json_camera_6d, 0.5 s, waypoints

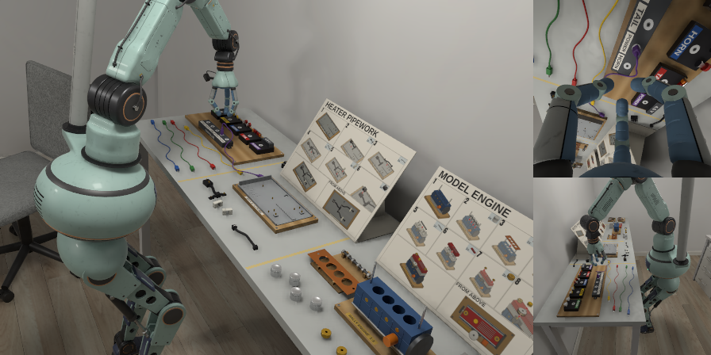R -152 -239 1791, -4 94 33, 92 -10 39, 26, tips 0 -21 147, 18 11 147, -19 11 147. Base. Camera 807, 9 -87 -48
{"arm": {"position": [-0.152, -0.239, 1.791], "rotation": [-0.399, -0.319, 0.860, 0.916, -0.099, 0.388], "gripper": 0.026, "thumb": [0.000, -0.021, 0.147], "index": [0.018, 0.011, 0.147], "middle": [-0.019, 0.011, 0.147]}, "base": [0.000, 0.000, 0.000]}

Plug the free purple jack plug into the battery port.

{"arm": {"position": [-0.141, -0.225, 1.768], "rotation": [-0.787, -0.057, 0.614, 0.613, -0.175, 0.770], "gripper": 0.026, "thumb": [0.000, -0.021, 0.147], "index": [0.018, 0.011, 0.147], "middle": [-0.019, 0.011, 0.146]}, "base": [0.000, 0.000, 0.000]}
